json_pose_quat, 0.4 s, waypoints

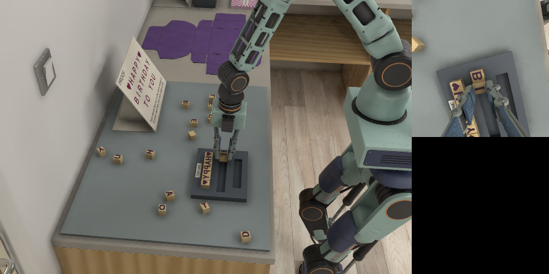R 459 44 864, 5 -3 -100, -100 1 -5, 23. Base. Camera 437 1048 1793, 6 -75 -65, -100 -8 1
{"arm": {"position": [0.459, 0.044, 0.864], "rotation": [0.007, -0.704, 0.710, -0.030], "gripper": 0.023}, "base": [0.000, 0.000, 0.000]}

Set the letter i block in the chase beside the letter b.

{"arm": {"position": [0.459, 0.042, 0.852], "rotation": [0.007, -0.708, 0.706, -0.031], "gripper": 0.014}, "base": [0.000, -0.001, 0.000]}
